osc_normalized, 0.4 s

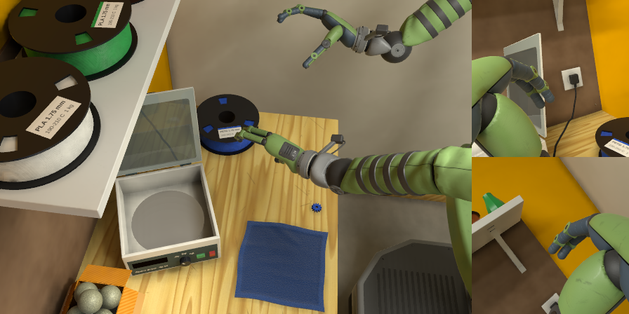R 663 -221 397, 86 49 -15, 51 -78 36, 118, tips 15 -28 141, 23 110 144, 6 110 144. L 718 -26 208, 48 -49 -73, -81 7 -58, 101, tips 15 17 143, 23 -99 144, 6 -99 144. Camera 679 717 1122, 8 -61 -79, -99 -14 0

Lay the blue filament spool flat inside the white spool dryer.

[0.000, 0.000, 0.000, 0.000, 0.000, 0.000, -1.00, 0.000, 0.000, 0.000, 0.000, 0.000, 0.000, 0.000, 0.000, 0.000, 0.148, -0.329, -0.121, 0.354, -0.033, -0.271, -0.71, 0.000, 0.000, 0.000, 0.000, 0.000, 0.000, 0.000, 0.000, 0.000]
